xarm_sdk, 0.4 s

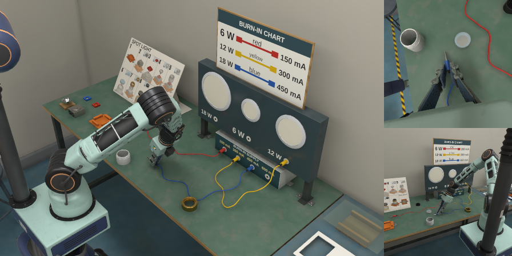R 473 133 25, 1 47 -88, 100 -2 0, 13. Base. Camera -380 -1050 1229, 54 61 -58, 74 -67 -1
arm.set_servo_cartesian([473.4, 133.5, 25.1, 179.8, -28.0, 88.9])
arm.set_gripper_position(78)
base.move(0.0, 0.0, 0.0)

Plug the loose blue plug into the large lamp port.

arm.set_servo_cartesian([475.9, 132.5, 32.6, 179.8, -28.0, 88.4])
arm.set_gripper_position(0)
